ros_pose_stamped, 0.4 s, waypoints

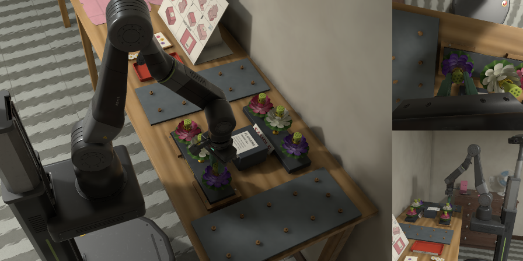R 412 -119 932, 0 0 -100, -34 94 0, 25. Base. Camera 65 -868 2060, 23 61 -76, 94 -34 0
pose: {position: {x: 0.4117, y: -0.1190, z: 0.9318}, orientation: {x: -0.175, y: 0.985, z: 0.001, w: 0.002}}
gripper: {position: 0.0254}
base: {forward: 0.0000, left: 0.0000, turn_left: 0.000}

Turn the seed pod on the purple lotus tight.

pose: {position: {x: 0.4115, y: -0.1189, z: 0.9313}, orientation: {x: 0.275, y: 0.961, z: 0.000, w: 0.002}}
gripper: {position: 0.0134}
base: {forward: 0.0000, left: 0.0002, turn_left: 0.000}
